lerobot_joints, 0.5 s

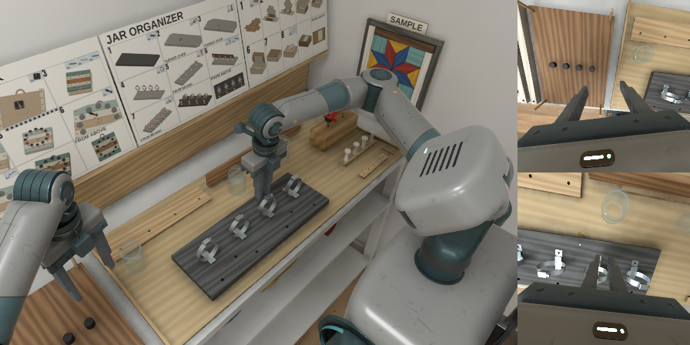R joints 94 35 -90 113 -89 91 -102, 557 -135 90, 5 0 -100, 0 -100 0, 20. L joints 102 58 -85 106 100 -102 65, 564 357 185, 0 0 -100, 26 -97 0, 77. Torso joints 617. Base. Camera 12 413 887, 52 -51 -68, -70 -71 0
{"right_j1.pos": 94.3, "right_j2.pos": 35.1, "right_j3.pos": -89.5, "right_j4.pos": 113.4, "right_j5.pos": -88.9, "right_j6.pos": 90.7, "right_j7.pos": -101.8, "right_grip.pos": 15, "left_j1.pos": 101.5, "left_j2.pos": 57.5, "left_j3.pos": -84.6, "left_j4.pos": 105.7, "left_j5.pos": 99.9, "left_j6.pos": -102.5, "left_j7.pos": 64.5, "left_grip.pos": 60, "t1.pos": 616.9, "forward.pos": 0.0, "left.pos": 0.0, "turn_left.pos": 0.0}

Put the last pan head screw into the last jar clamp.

{"right_j1.pos": 94.0, "right_j2.pos": 52.9, "right_j3.pos": -89.4, "right_j4.pos": 123.5, "right_j5.pos": -100.2, "right_j6.pos": 86.8, "right_j7.pos": -109.2, "right_grip.pos": 15, "left_j1.pos": 101.5, "left_j2.pos": 57.5, "left_j3.pos": -84.7, "left_j4.pos": 105.7, "left_j5.pos": 99.9, "left_j6.pos": -102.4, "left_j7.pos": 64.5, "left_grip.pos": 60, "t1.pos": 616.8, "forward.pos": 0.0, "left.pos": -0.1, "turn_left.pos": 0.0}
